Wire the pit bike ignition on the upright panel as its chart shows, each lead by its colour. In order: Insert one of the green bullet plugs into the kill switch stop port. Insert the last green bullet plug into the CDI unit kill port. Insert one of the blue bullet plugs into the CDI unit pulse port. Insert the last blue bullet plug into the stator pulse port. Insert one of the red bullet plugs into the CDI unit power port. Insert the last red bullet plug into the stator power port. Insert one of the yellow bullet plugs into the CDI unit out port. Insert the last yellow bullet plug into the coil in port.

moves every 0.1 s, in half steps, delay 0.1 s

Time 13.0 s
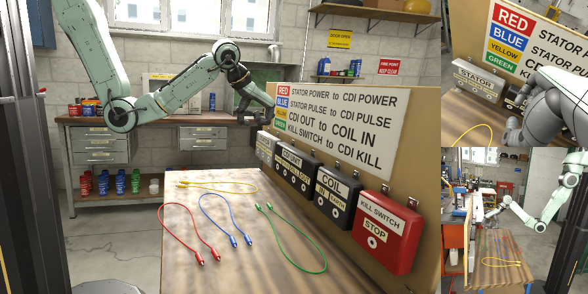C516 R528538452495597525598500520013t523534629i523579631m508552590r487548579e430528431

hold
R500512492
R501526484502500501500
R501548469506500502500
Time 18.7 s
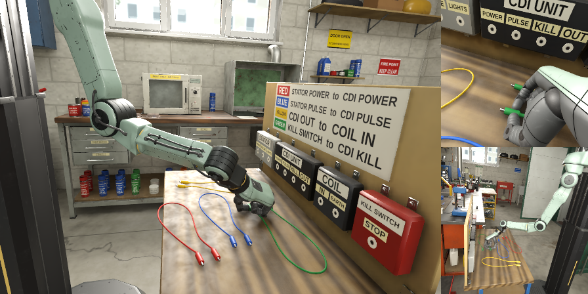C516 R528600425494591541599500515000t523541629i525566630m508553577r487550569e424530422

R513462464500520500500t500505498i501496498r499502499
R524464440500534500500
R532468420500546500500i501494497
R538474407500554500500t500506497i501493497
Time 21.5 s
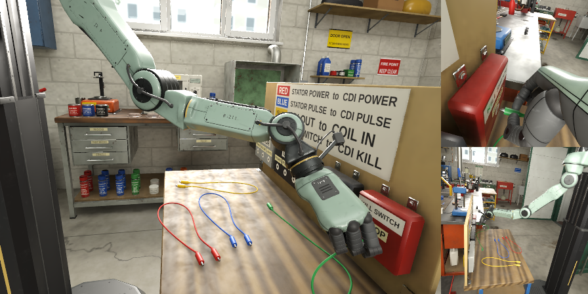C516 R568576348543590504508500400000t523541629i525566631m508554576r486552567e460507408

R508498502
R506498502
Rt502506497i501494497
Rt502508496i501493496
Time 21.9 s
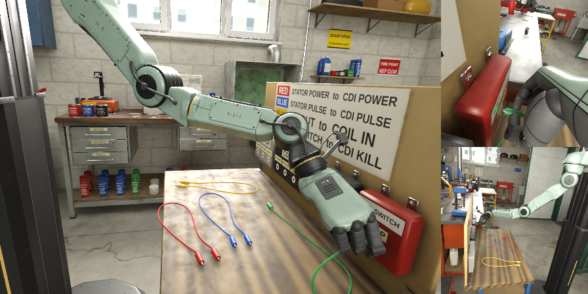C516 R569576349543590503508500400000t522541629i525566631m508554576r486552567e461506407

Rt502509496i501492496
Rt503511495i502490495
R504500501t504519490i504482489m500500501r500499501
R508500502t505528482i506475481
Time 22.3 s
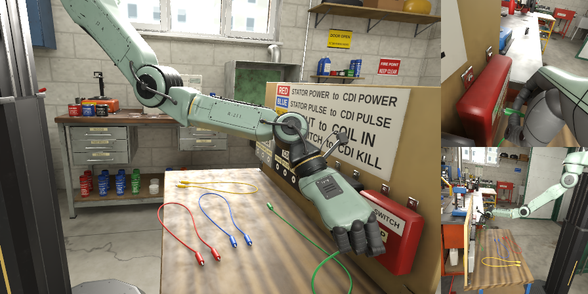C516 R569576349543590504508500400000t522541628i525566631m508554576r486552567e461506408

R513500504i506475481
R517498505t505530481i506474480r500501500
R519498506t505529482m500500499r500501499
R523498507
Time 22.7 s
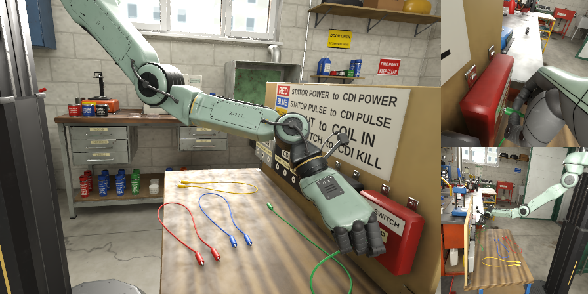C516 R570576349543590504508500400000t522542628i525566631m508554577r486552568e463505407

R523494507
R519492506
R516494509
R515498513
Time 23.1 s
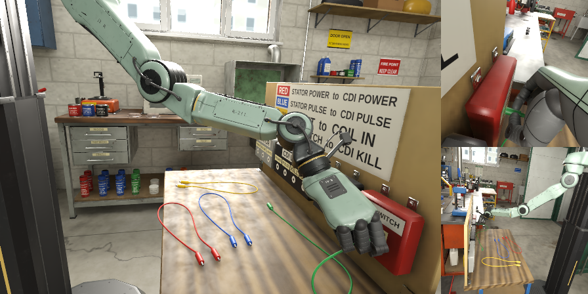C516 R572576349543590503508500400000t521542628i525566631m508554576r486552567e464504407

R516502511
R517504507
R516502503
R517498499
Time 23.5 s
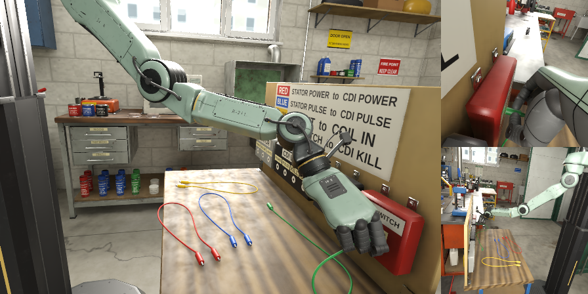C516 R572576349543590504508500400000t521543628i525567631m508554576r486552567e464503407

hold
R517496505
hold
hold
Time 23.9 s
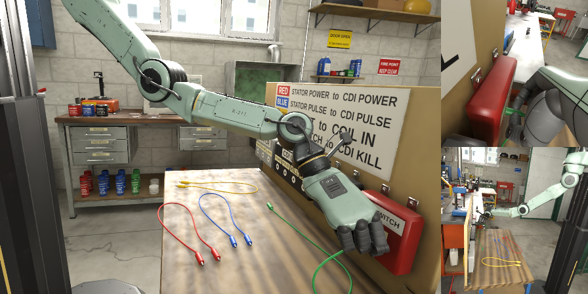C516 R572576349543590504508500400000t521543628i525567631m508554576r486552567e464503407

R515496505t505524485i506476482
R513498504t502511495i502489494
R508498502t500499500i500499500
R502498501i500501500
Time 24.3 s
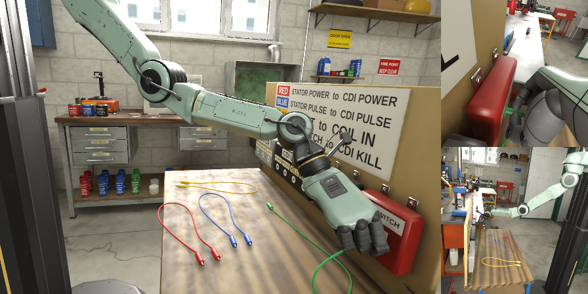C516 R572576349543590504508500400000t520542628i524567631m508554576r486552567e463504407

R498500501t501499500
R494502500t501499500i500501500
R494502498t501497500i500502500
R496500499499502502500t500494500i499507499m500499503r500499502
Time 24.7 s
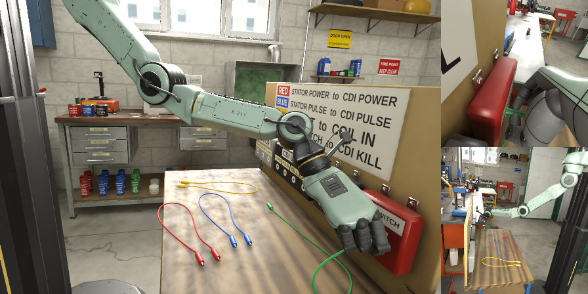C516 R572576349543590504508500400001t521541628i524569632m508554576r486552567e462505407

R494492498t501492501i499512499m500499507r500497507
R492482498t501494500i499509499m500500507r501497508
R482470497t501498500i500504500m500500507r501498508
R475458499500498500500m500500507
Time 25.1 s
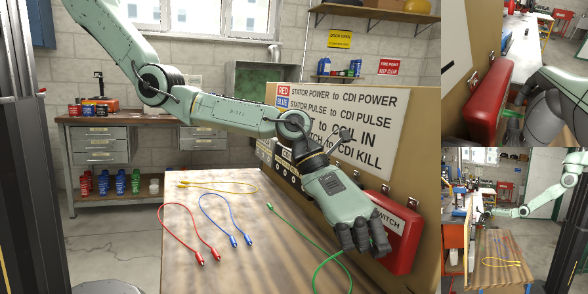C516 R570573349543590503507500400014t522533629i523580631m508553583r487549575e459508408

R467462507500492500500r500500503
R463470520500484500500i500499500
R462492545502468501500m500500501r500500501
R464512571502454501500
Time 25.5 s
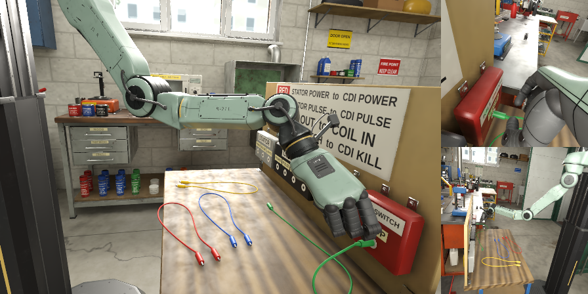C516 R562566352542590507517500401014t522533629i524579631m508553589r487548579e448517411

R467528588500444500500r500500501
R471536598500438500500
R472540602500436500500
R472540600502436499500
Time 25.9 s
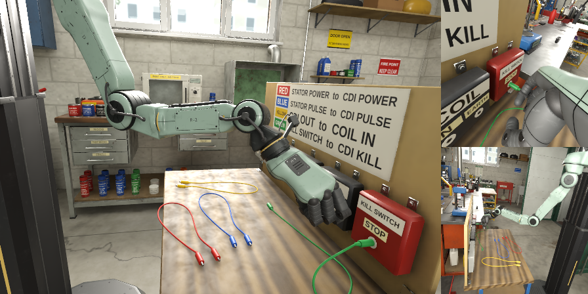C516 R555572372535591523556500417013t522533629i524579631m508553589r487548580e434525417

R472540600502436499500
R472538602502436501500
R472540602502436501500
R472540602502436501500
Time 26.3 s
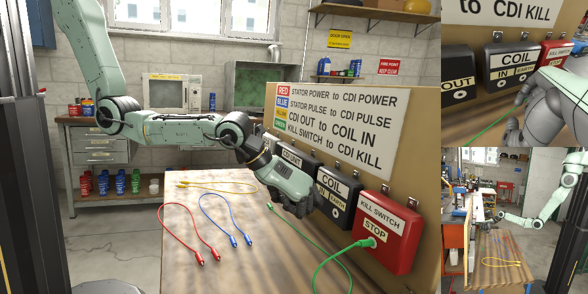C516 R548580395520591536588500453013t522533629i524579631m508553589r487548580e429528419

R475536599502440501500
R478534589502446501500
R482526566502458501500
R489516543502472501500
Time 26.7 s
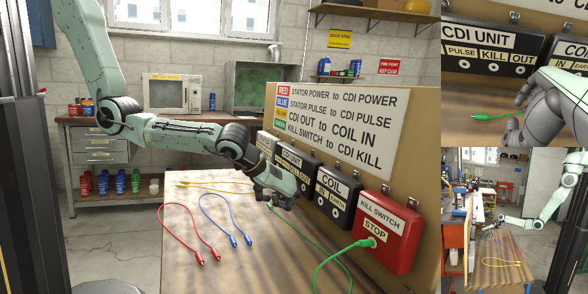C516 R542588416503591541600500493013t522533629i524579631m508553589r487548580e430527420

R496508522
R498504508502496501500
hold
hold
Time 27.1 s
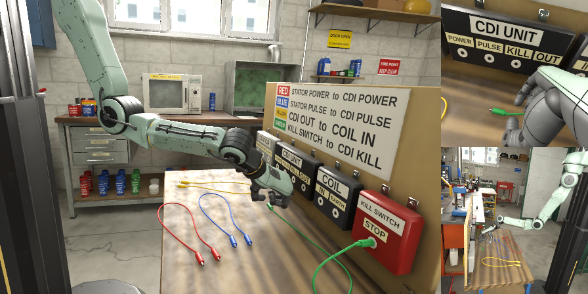C516 R540589420499591542600500502013t522533629i524579631m508553589r487548580e431527420

R503508509502502501500
R511518520500506500500
R516530532500508500500
R516538536501508498500
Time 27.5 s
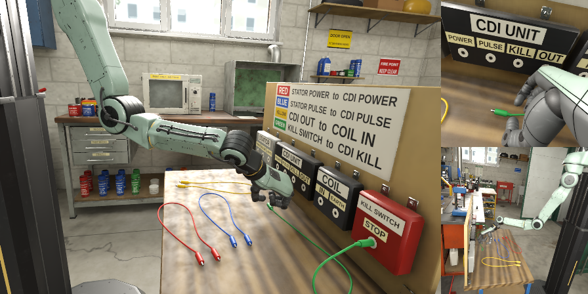C516 R542592423500591542600501500013t522533629i524579631m508553589r487548580e432527422

R511538526
R506532514500502500500
R503522503
R500514500
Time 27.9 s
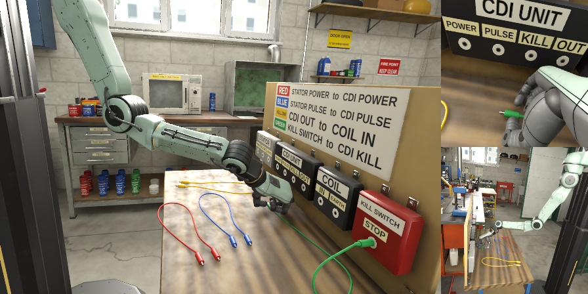C516 R544600428501591543600501497013t522533629i524579631m508553589r487548580e434526422

hold
hold
hold
hold
Rt500503500i500496500
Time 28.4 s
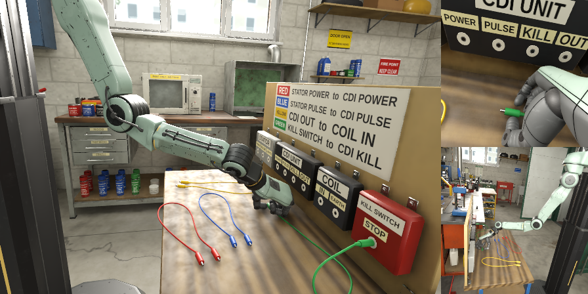C516 R544601428501591542600500497013t522533628i524579631m508553589r487548580e434526422

Rt500505500i500495500
Ri500495500
Ri501495500
Ri501495500
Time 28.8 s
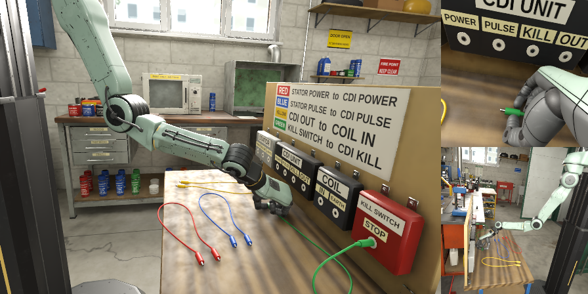C516 R544601428501591542600500497005t523538628i524573631m508553589r487548580e434526422

Rt500502500i501495500
Ri500495500
Rt499503500i500495500
Rt499500500i500499499
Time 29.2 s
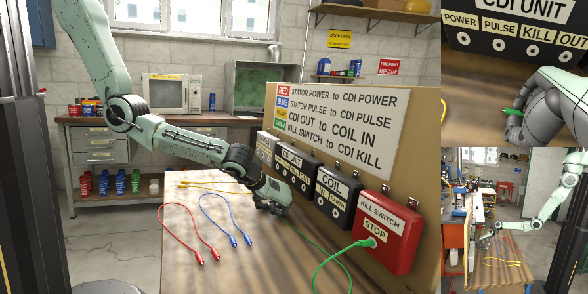C516 R544601428501591542600500497001t523540629i524567631m508553589r487548580e434526422

Rt500505498i501496497m500500498r500500497
Rt501509496i502492495m500500496r500500496
Rt501510496i502491495
Rt500507497i501493497m500500496r500500496
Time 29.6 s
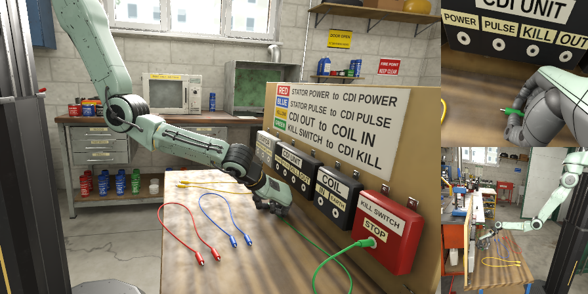C516 R544601428501591542600500497000t523541628i525566630m508553586r487548576e434526422

Rt500504499i500496499m500500496
Rm500500496r500500497
Rt500505498i501495498m500500496r500501497
Rt500506498i501494497m500500496r500501497
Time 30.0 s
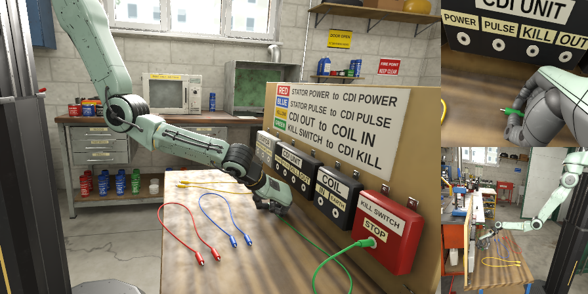C516 R544601428501591542600500497000t523541628i525567631m508553581r487549572e434526422

R500500500m500500497r500501497
R500494500t500505498i501495497m500501497r500501497
R496484499500502500500t500504498i501495498
R490470497500506500500m500501498r499501498
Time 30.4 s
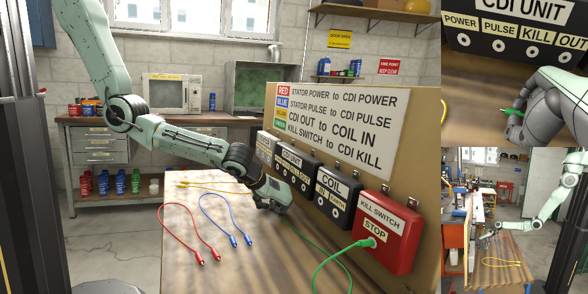C516 R544599428501591542600500496000t522541628i525567631m508554577r487550568e433527423

R487462496500516500500r499502499
R487460496500532500500t501505497i501495497
R490464497502542501500t501507497i501494497
R497472497502544501500t501508497i501493496
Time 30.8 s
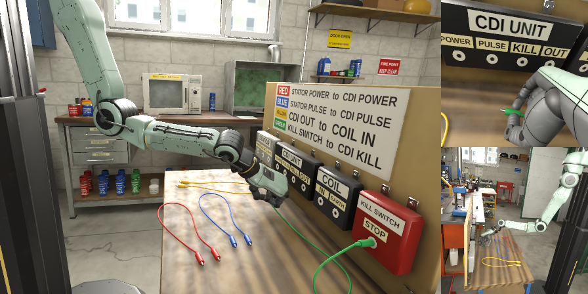C516 R541591427510590541597501475001t523541628i525566631m508554576r486552567e423530427

R501480498499544502500t501509496i502492496
R502482499499544502500t501510495i502491495
R504482499501544502500t501511495i502490494
R504482499502544501500
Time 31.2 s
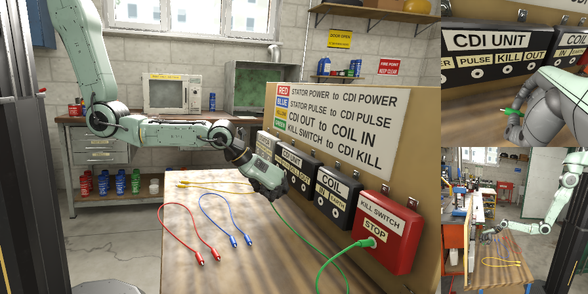C516 R542587426522591536583502444000t523541628i525566630m508554575r486552567e417532430

R504482499500546500500t501512495i501489495
R506480500501546502500
R508478500501548502500
R508480500501550502500
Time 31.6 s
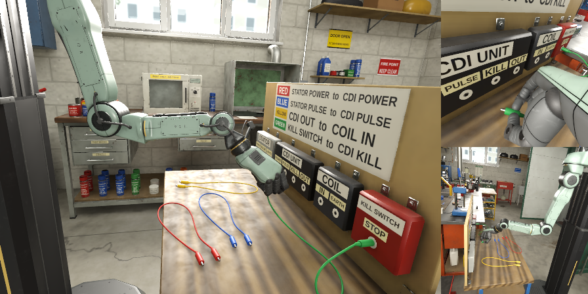C516 R544582425533590527558503419000t523541629i525566631m508554575r486552567e418532433

R510478501501554502500
R512474502501556502500
R510480503501548502500
R506488502501534502500
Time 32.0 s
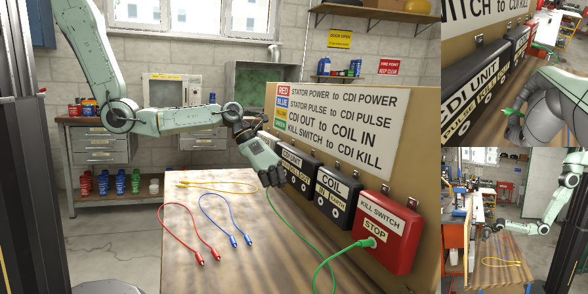C516 R546577424541590514522505403000t523541629i525566631m508554575r486552567e427529437

R504494501501518502500
Rt501511494i502490494
Rt501508496i502493496
R498500499t501506497i501495497
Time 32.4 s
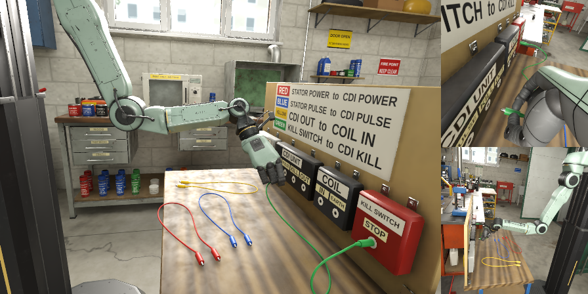C516 R547576424541591511514505401000t523541629i525566631m508554575r486552567e430528438

hold
R506500502500502500500
R516500503
R524498505501504498500
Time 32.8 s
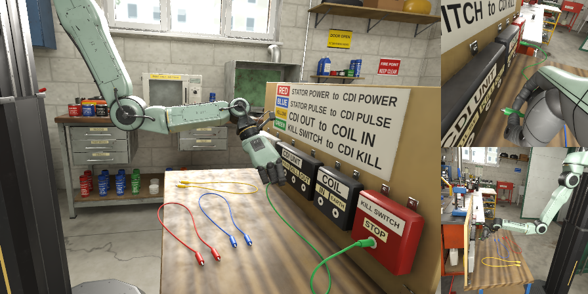C516 R548576425541591511513506401000t523541629i525566631m508554575r486552567e432528438

R525498506
R522500504501502498500
R516498503
R510498503
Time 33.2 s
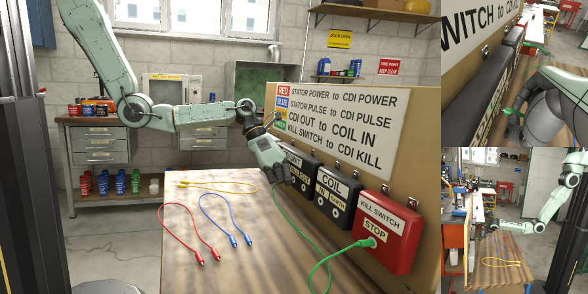C516 R553576426542590510511506401000t523541629i525566631m508554575r486552567e436526439

R508500502
R506500502
Ri501494497
Rt501507497i502493497
Rt501508496i502492496
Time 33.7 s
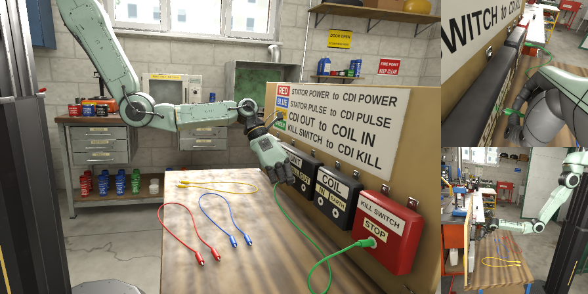C516 R554576426542590510511506401000t523541629i525566631m508554575r486552567e437525439

Rt501511495i502490495m500500501
R506498502t503518490i503483489m500499502r500499502
R508498502t504527483i505475481
R511498503t505529481i506473479r500499500
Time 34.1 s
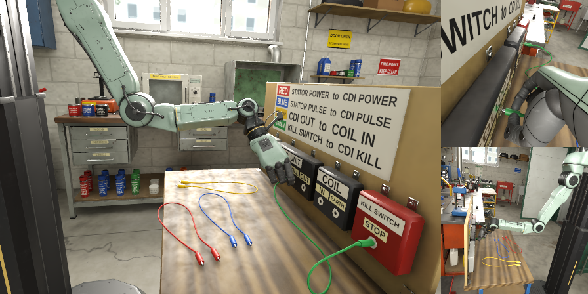C516 R554576426542590510511506401000t522541629i525566631m508553577r486551568e438525439

R517500505t505530481m500501499r500500499
R519500506
R519498506
R517496505
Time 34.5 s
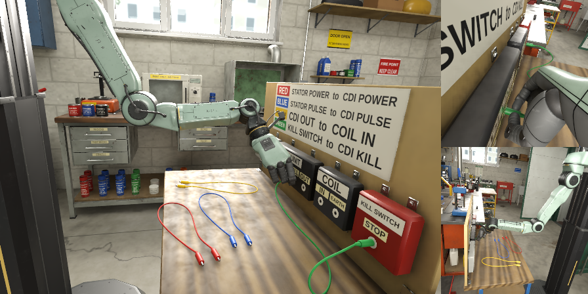C516 R556576427542590510511506401000t522542628i524567632m508554576r486551568e440524439

R519492506
R519496508
R517498511
R516502509
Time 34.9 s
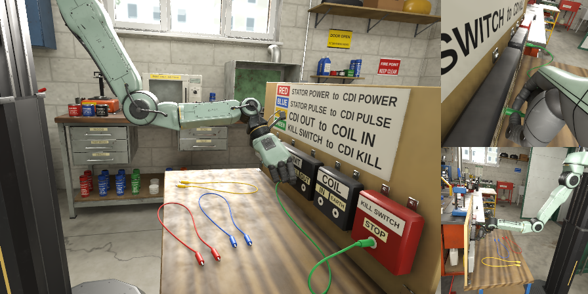C516 R556576427542590510511506401000t521543628i524567632m508554576r486551568e440524440

R517504505500500500500
R518504501
R520500497
R519498499
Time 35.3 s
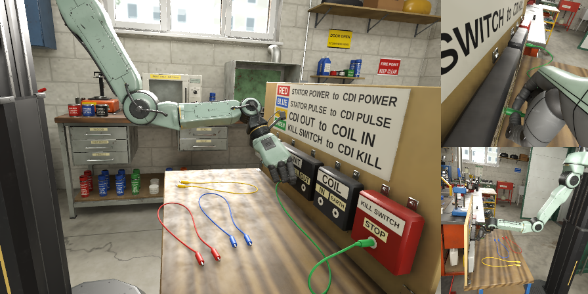C516 R556576427542590510511506401000t521543628i524567632m508554576r486551568e440524440

R518498503
hold
hold
R516498501t503518490i504481488
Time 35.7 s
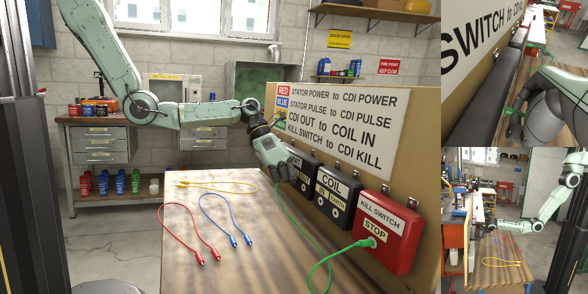C516 R556576427542590510511506401000t521543628i524567632m508554576r486551568e440524440

R512498502t501503499i501496499
R506500500t500499500i500501500
R500500500
R496502501t501499500i500501500
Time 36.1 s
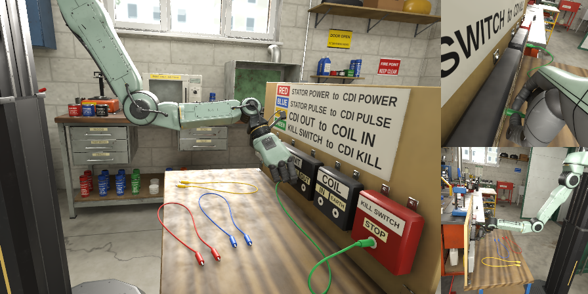C516 R557575427542590510511506401000t520542629i525567632m508554576r486551568e440524439

R494502500t501499500i500501500
Rt500496500i499504500
R496498499t501492500i499510499m500499505r500498505
R492488498t501491500i498512498m500498509r501497507
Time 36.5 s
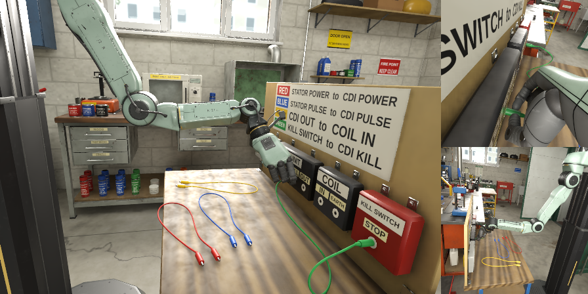C516 R556576427542590510511506401005t521539628i524571632m508554576r486551568e439524439

R487476496t501495500i499507499m500498509r501498508
R476462495t501499500m500500507r500500506
R466454490500504500500t500501500i500499500r500500504
R454470478499516502500t500501500m500500503
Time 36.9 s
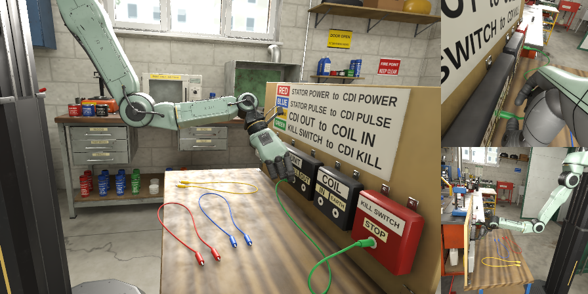C516 R552569426542590510511506401015t522533628i523580631m508552587r487549578e435526439

R444496464498530501500r500500501
R438526448498548501500r500500501
R434550434498564501500
R434562428495572503500
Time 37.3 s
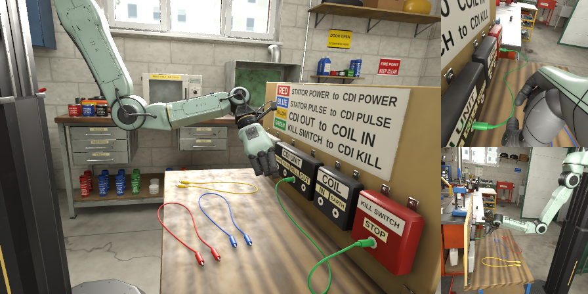C516 R539570416543590497482505402013t522533628i523579631m508552589r487548579e431528438

R434566426495572503500
R438562429495570503500
R440556434496566505500
R457542449499550504500
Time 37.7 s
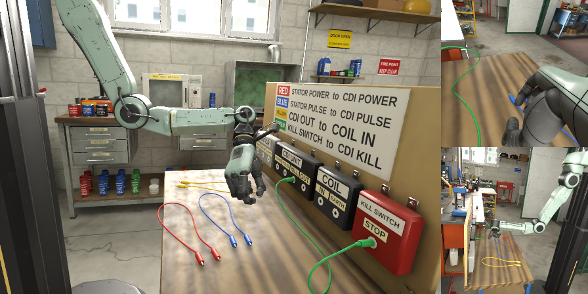C516 R524584399534590473435502424013t522533628i523579631m508552589r487548580e438525435

R472528469499532504500
R486514485499516502500
hold
hold
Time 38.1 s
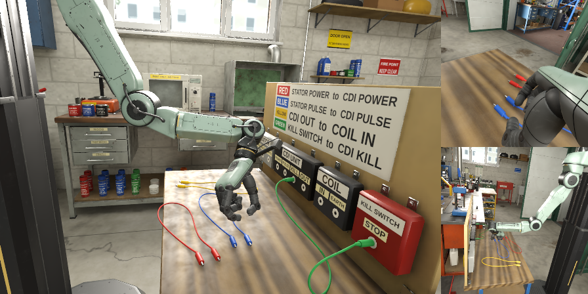C516 R519589393526591467421501439013t522533628i523579631m508552589r487548580e441523434

hold
R503508490497504503500
R508518481496506507500
R511522478495506509500
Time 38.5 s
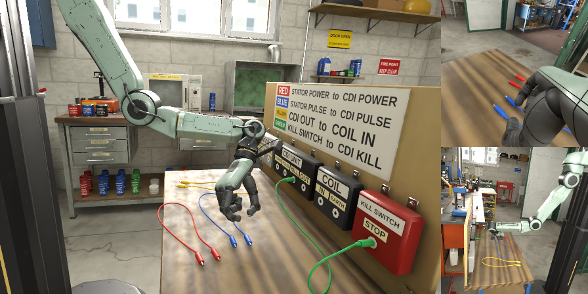C516 R519591391524591465419498441013t522533628i523579631m508552589r487548580e446521433

R509522478493508508500
R508522479494508507500
R507524483496506505500
R507526492
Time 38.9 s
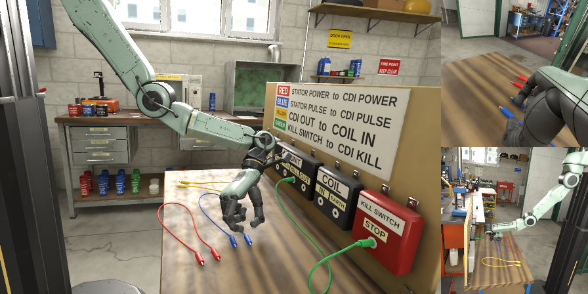C516 R521596386516590460417491446013t522533628i523579631m508552589r487548580e458513432

R508522500502502499500
R513514506507502492500
R512508508507500490500
R505506504507498490500
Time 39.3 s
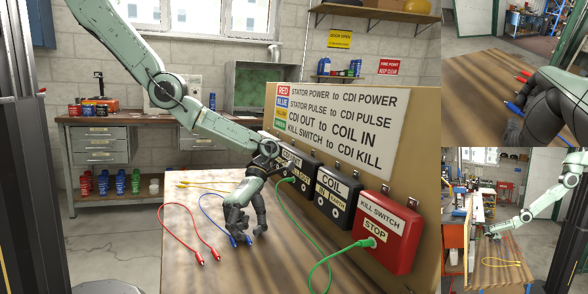C516 R523600387519590462416495447013t522533628i523579631m508552589r487548580e461511431

R502506501
R500504500503500497500
R500502500
hold
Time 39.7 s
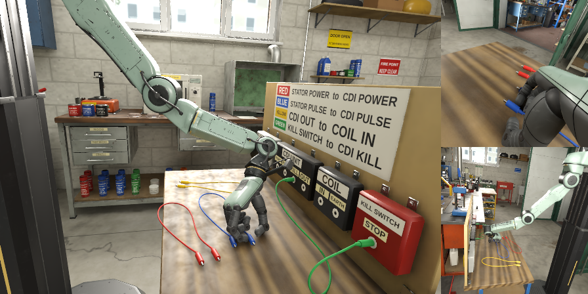C516 R524601387523591465416500446013t522533628i523579630m508552589r487548580e457513431

Rt500500501
R500498500
R500492500
R501490496
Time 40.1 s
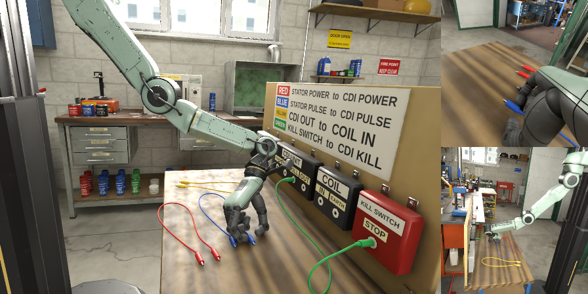C516 R524601387523591465416500446013t522533629i523579631m508552589r487548580e457514431

R502494492
R502502492
R503510497
R502510499
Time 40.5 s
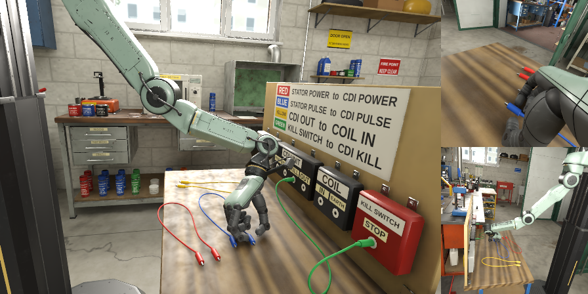C516 R524600386523591465416500446013t522533629i523579631m508552589r487548580e458513430

hold
hold
Rt500501500i500498500
Rt500504500i501495500
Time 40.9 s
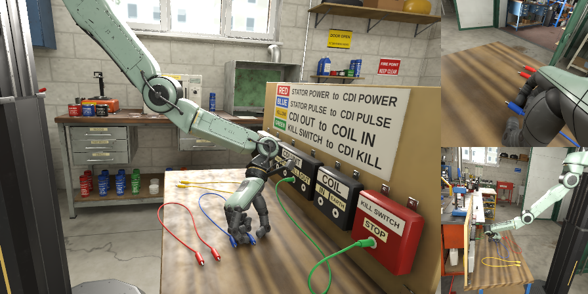C516 R524601386523591465416500446012t522534629i523579631m508552589r487548580e459512430

hold
R498502501i501495500
Rt499502500i500495500
Ri500495500
